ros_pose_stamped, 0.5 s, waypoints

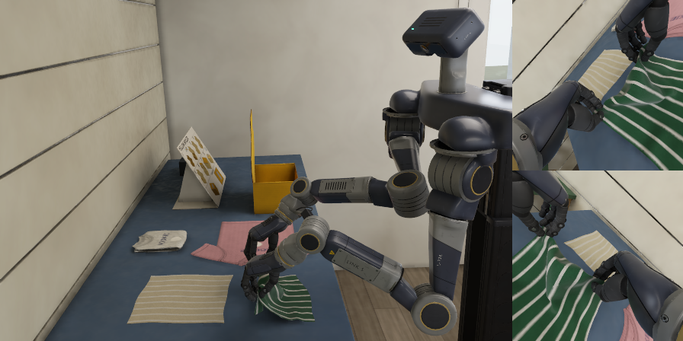R 515 -41 83, 14 10 -99, 95 27 16, 0, tips 16 43 122, 21 58 125, 4 58 124, -12 54 122, -28 56 110. L 516 117 83, 14 -6 -99, -90 41 -16, 0, tips 16 -44 122, 21 -58 125, 4 -57 125, -13 -54 121, -27 -56 109. Base. Camera 487 1208 728, 2 -96 -29, -100 -1 -4
right_pose: {position: {x: 0.5149, y: -0.0414, z: 0.0832}, orientation: {x: 0.599, y: 0.796, z: 0.083, w: 0.025}}
right_gripper: {position: 0.0000}
right_thumb: {thumb_x: 0.0156, thumb_y: 0.0435, thumb_z: 0.1223}
right_index: {index_x: 0.0208, index_y: 0.0576, index_z: 0.1249}
right_middle: {middle_x: 0.0041, middle_y: 0.0581, middle_z: 0.1245}
right_ring: {ring_x: -0.0122, ring_y: 0.0536, ring_z: 0.1216}
right_little: {little_x: -0.0279, little_y: 0.0556, little_z: 0.1096}
left_pose: {position: {x: 0.5157, y: 0.1171, z: 0.0833}, orientation: {x: -0.539, y: 0.839, z: -0.065, w: 0.043}}
left_gripper: {position: 0.0000}
left_thumb: {thumb_x: 0.0155, thumb_y: -0.0442, thumb_z: 0.1218}
left_index: {index_x: 0.0211, index_y: -0.0581, index_z: 0.1251}
left_middle: {middle_x: 0.0040, middle_y: -0.0572, middle_z: 0.1245}
left_ring: {ring_x: -0.0127, ring_y: -0.0537, ring_z: 0.1214}
left_little: {little_x: -0.0272, little_y: -0.0560, little_z: 0.1091}
base: {forward: 0.0000, left: 0.0000, turn_left: 0.000}

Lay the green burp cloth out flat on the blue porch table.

right_pose: {position: {x: 0.5383, y: -0.0395, z: 0.0710}, orientation: {x: 0.585, y: 0.804, z: 0.100, w: 0.038}}
right_thumb: {thumb_x: 0.0161, thumb_y: 0.0492, thumb_z: 0.1203}
right_index: {index_x: 0.0204, index_y: 0.0516, index_z: 0.1229}
right_middle: {middle_x: 0.0042, middle_y: 0.0563, middle_z: 0.1237}
right_ring: {ring_x: -0.0122, ring_y: 0.0535, ring_z: 0.1216}
left_pose: {position: {x: 0.5399, y: 0.1186, z: 0.0709}, orientation: {x: -0.554, y: 0.826, z: -0.087, w: 0.056}}
left_thumb: {thumb_x: 0.0167, thumb_y: -0.0482, thumb_z: 0.1198}
left_index: {index_x: 0.0206, index_y: -0.0521, index_z: 0.1231}
left_middle: {middle_x: 0.0041, middle_y: -0.0560, middle_z: 0.1240}
left_little: {little_x: -0.0271, little_y: -0.0560, little_z: 0.1091}
base: {forward: -0.0001, left: -0.0001, turn_left: 0.000}
